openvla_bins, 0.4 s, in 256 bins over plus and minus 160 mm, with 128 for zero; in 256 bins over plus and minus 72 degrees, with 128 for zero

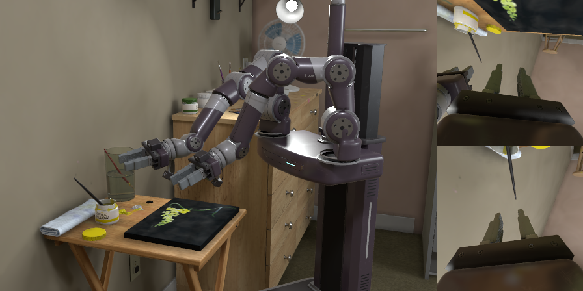R -280 51 1491, -86 25 -44, 51 50 -70, 34. L -117 107 1451, -77 46 -44, 59 25 -77, 34. Camera 1278, 0 -97 -24

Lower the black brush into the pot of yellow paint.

132 125 131 128 128 128 92 128 128 128 128 128 128 92
